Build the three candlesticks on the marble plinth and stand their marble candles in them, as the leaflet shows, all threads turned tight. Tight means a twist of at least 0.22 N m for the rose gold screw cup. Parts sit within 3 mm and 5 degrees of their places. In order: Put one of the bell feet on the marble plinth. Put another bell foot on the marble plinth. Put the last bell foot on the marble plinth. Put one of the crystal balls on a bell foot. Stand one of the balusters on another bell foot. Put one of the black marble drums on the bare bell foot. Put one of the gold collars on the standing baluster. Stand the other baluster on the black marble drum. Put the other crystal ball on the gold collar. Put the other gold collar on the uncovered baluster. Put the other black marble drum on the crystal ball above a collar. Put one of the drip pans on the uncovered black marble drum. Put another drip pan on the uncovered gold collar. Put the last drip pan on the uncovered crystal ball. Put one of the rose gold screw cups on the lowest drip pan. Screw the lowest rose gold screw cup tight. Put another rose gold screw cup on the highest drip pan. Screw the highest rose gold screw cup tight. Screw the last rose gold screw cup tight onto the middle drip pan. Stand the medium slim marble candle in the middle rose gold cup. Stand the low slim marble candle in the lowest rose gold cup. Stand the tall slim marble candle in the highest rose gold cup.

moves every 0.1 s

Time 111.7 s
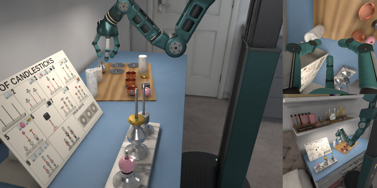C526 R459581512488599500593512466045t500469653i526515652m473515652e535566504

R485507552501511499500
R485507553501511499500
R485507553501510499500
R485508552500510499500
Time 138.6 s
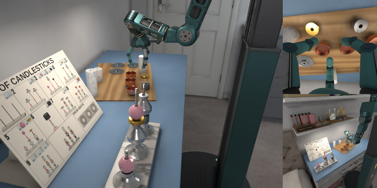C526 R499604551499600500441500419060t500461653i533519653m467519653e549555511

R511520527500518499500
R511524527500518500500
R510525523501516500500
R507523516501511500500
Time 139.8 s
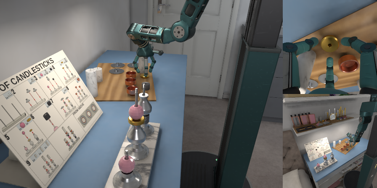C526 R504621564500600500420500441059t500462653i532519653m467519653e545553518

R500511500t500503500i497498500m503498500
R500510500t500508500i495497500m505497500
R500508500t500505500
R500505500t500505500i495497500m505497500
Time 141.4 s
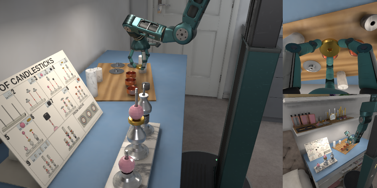C526 R497607553500600501438501422043t500470652i526515652m474515652e547554513

R483484473499481500500
R484485472500481500500
R485486471500481500500
R486487470499481500500
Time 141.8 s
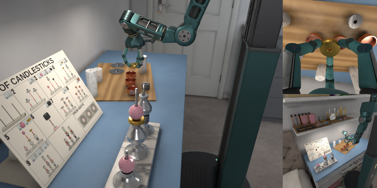C526 R491601541500600501462501407043t500470652i526515652m474515652e547555509

R486487470499481500500
R486486469500481500500
R487486468500481501500
R488486467499481501500
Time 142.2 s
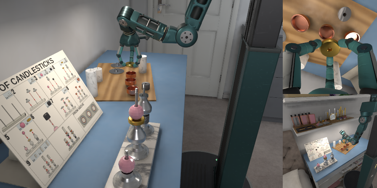C526 R485595528500600501489501401043t500470652i526515652m474515652e547555505

R490487466499481500500
R491486465500482500500
R491486465500482500500
R492486465499481500500
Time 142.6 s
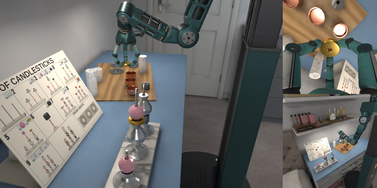C526 R481589513500600501516501401043t500470652i526515652m474515652e546555501

R494486464499481500500
R496485463499481500500
R498485463500481500500
R499485463500481500500
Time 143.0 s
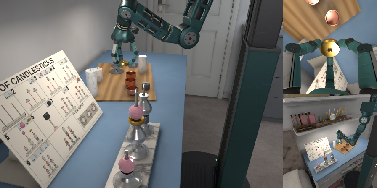C526 R480583498500600501543501410043t500470652i526515652m474515652e545555497

R500485463499481500500
R502485463499482500500
R503485464499482500500
R505486464500481500500
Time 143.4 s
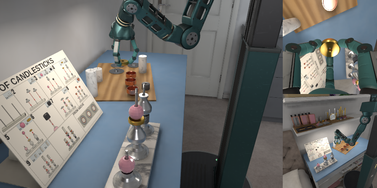C526 R481577482499600500566501425043t500470652i526515652m474515652e544554492

R506486463500481500500
R508486463499481500500
R509487464499481500500
R510489465500481500500
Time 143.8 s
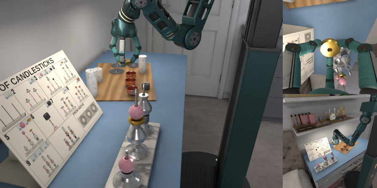C526 R484571467499600500584501446043t500470652i526515652m474515652e544553487

R511490465500481500500
R512490466499481499500
R513492467499481499500
R513494468500481500500
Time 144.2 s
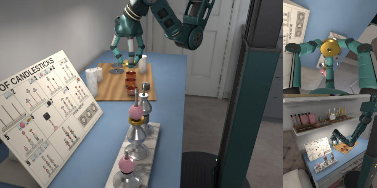C526 R489568452500600500596500471043t500470652i526515652m474515652e545552481

R514495468500481500500
R515496469499482500500
R516498469499482500500
R517501469500481500500
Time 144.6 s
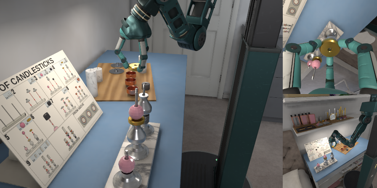C526 R496566439499600500600501498043t500470652i526515652m474515652e547551477

R518504469500481500500
R515509474499484499500
R511513483499489499500
R507513491499494500500
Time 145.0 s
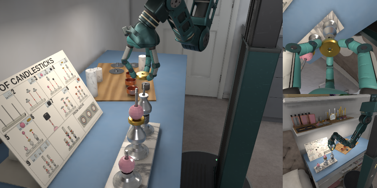C526 R502571430500600500598500518043t500470652i526515652m474515652e550552476

R503507496499497500500
hold
R499499501500500500500
hold
R500501500
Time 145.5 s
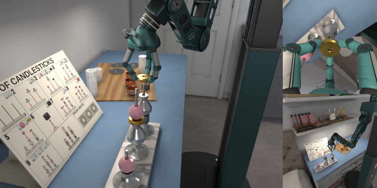C526 R502572429500600500598500520043t500470652i526515652m474515652e551552476

R500503501
R500505501
R500506501
R500506500
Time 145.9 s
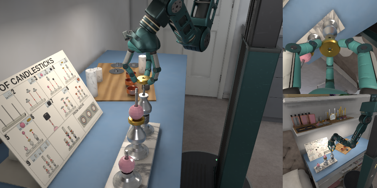C526 R502574429500600500598500520043t500470652i526515652m474515652e552553477

R500506500
R500505500
R500505500
R500505500
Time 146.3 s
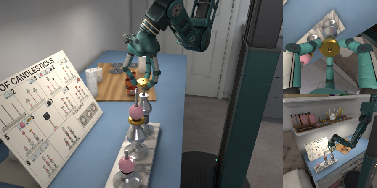C526 R502576429500600500598500520043t500470652i526515652m474515652e552553478

hold
hold
hold
R500513500
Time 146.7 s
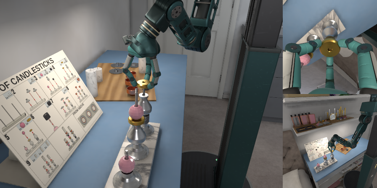C526 R502577429500600500598500520043t500470652i526515652m474515652e553553479

R500525500
R500523501
R500512501
hold
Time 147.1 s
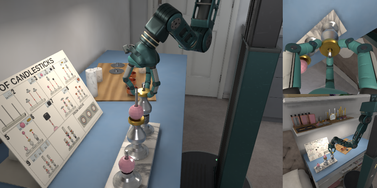C526 R502585429500600500598500520043t500470652i526515652m474515652e555554482

hold
hold
Rt500507498i492495497m508496498
R500499500t500501500i499500500m501500500
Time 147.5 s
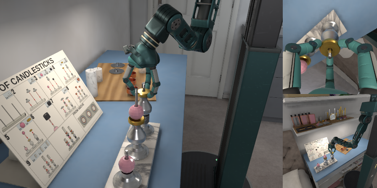C526 R502585429500600500598500520044t500470652i526515652m473515652e555554482

R500498500t500499500i501500500m499500500
R500496500t500498500i501501500m499501500
R500485500t500498500i501501500m499501500
R500473500500501500500t500501500i499500500m501500500
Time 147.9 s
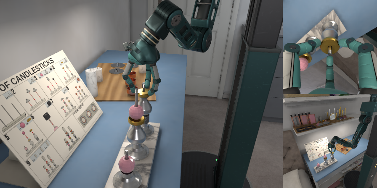C526 R502581429500600499598501520048t500468652i528516652m472516652e554554481

R500466505501503500500t500498500i503501500m498501500
R500467512501506500500t500498500
R499475523500511500500t500497500
R499484532499516500500
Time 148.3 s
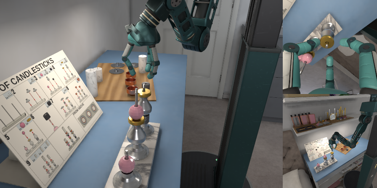C526 R502569436499600499600501508052t500466652i530517653m470517652e551553478

R500493538500519500500
R500498539500519500500
R500503538500519500500m499500500
R500506537501519500500
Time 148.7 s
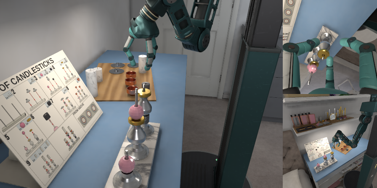C526 R501568452499600499598501480053t500465652i530517653m470517653e553555484

R501510537501520500500
R501514537501520500500
R502516538500519500500
R502517538500519500500
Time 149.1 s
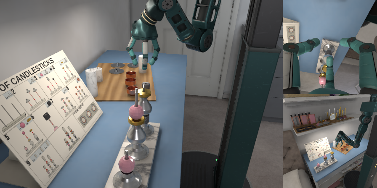C526 R502574468499600499588501453053t500465652i530517653m470518653e558557492

R502518537501519499500
R501518536501519499500
R501518535501519500500
R501518534501519500500
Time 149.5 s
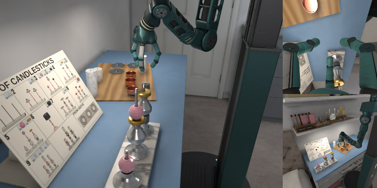C526 R503582483499600500572500430053t500465652i530517653m470518653e564558499

R502517534501519500500
R502517534500519500500
R501517533500519500500
R501517531501519500500
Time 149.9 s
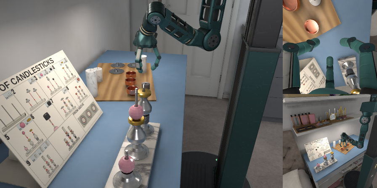C526 R503589497500600499550500413053t500465652i530517653m470518653e569558502

R501517530501519500500
R502517530501519500500
R502518529500519500500
R502518528500519500500
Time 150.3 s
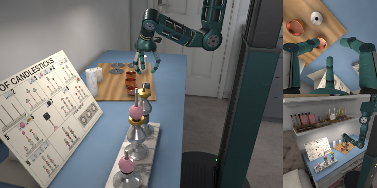C526 R504597510500600499524499403053t500465652i530517653m470518653e570558503

R502519527501519500500
R501521527501519500500
R501524526501519500500
R502526524500518500500
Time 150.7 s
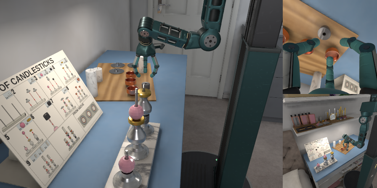C526 R505606521500600500496500400053t500465652i530517653m470518653e569558502

R502526518500514500500
R501522512501509500500
R500513506501504500500
hold
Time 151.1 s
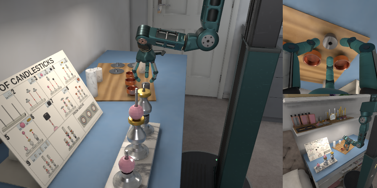C526 R505614525500600500485500401053t500465652i530517653m470518653e568558503

hold
hold
R501505499
R501511499i499500500m501500500
R501518500t500504499i495497499m505497499
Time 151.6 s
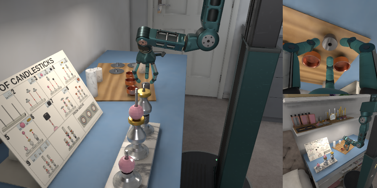C526 R505616525500600500485500401053t500465652i530517653m470518653e568558503

R500521500t500502500i498499500m502499500
R500518500t500507500i494496500m506496500
R500511500t500509500i496498500m504498500
R500505500t500504500m504498500
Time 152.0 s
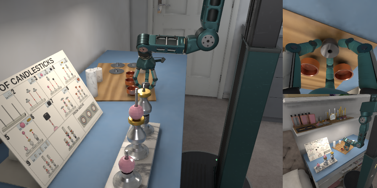C526 R505623525500600500485500401041t500472652i525515652m475515652e568558503

Rt500505500i496498500m504498500
Rt500498500i500500501m501499500
Rt500505498i494497498m506497498
R500498499t500510496i488493495m512493495
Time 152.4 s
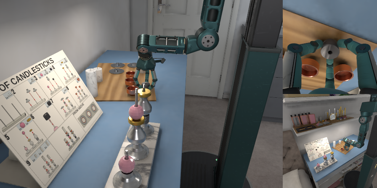C526 R505623525500600500485500401038t500474652i524514653m476514652e568558503

R499487497500498500500t500514495i483490492m516491493
R498475492500495500500
R496467482500489500500m515491493
R494466473500484500500
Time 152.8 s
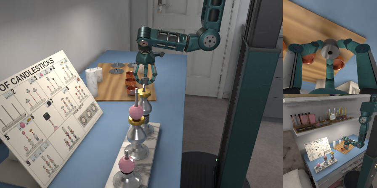C526 R504613520500600500496500400035t500475652i523513652m477513652e569558502

R493469468500482500500
R493473467500481500500
R493475467499481500500
R493476466499481500500
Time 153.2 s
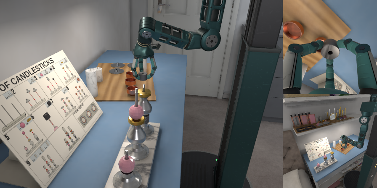C526 R501601506500600500523501403035t500475652i523513652m477513652e569558502

R492478465499481500500
R492479463500481500500
R493479462500481500500
R493479461499481500500
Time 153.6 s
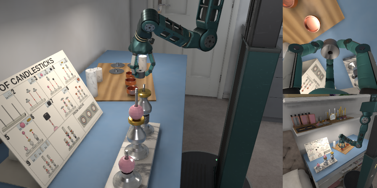C526 R498592490499600501549501413035t500475652i523513652m477513652e564558500

R493480460499481500500
R493480458499482500500
R493479457499482500500
R494478456499481500500
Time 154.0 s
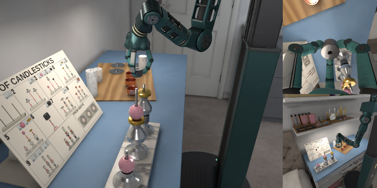C526 R495584472499600500571501429035t500475652i523513652m477513652e557557494

R495478455499481501500
R496477456500481501500
R497475457500481500500
R498473457499481500500
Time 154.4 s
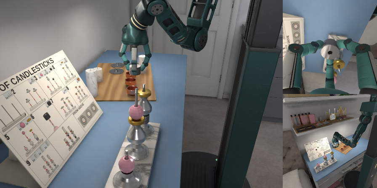C526 R494574454498600500588501452035t500475652i523513652m477513652e550554484

R499473459499481500500
R500474461500482500500
R501474460500482500500
R501475459500481500500
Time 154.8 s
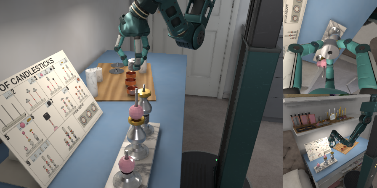C526 R494563436498600500597501477035t500475652i523513652m477513652e544549473

R502478458500480499500
R503482458499481499500
R503486456499482500500
R503491454500482500500i485490493m515491493
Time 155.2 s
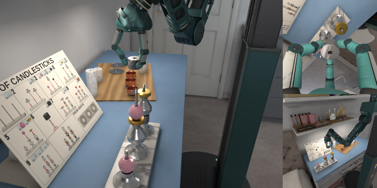C526 R495556418499600500600501505035t500475652i523513652m477513652e541542462

R504497452500481500500i485490493m515491493
R504503453500483500500i485490493m514491493
R503511464499487500500i485490493m514491493
R502515478499492500500i485490492m514490493
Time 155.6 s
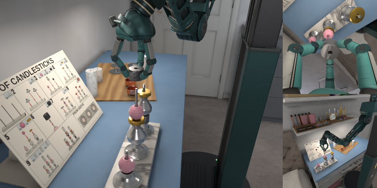C526 R496558401500600501596500527035t500475652i523513652m477513652e541537453

R501511491i485490492m514491493
R501504498i485490492m514491493
Ri486490493m514490493
Ri486490493m514490493
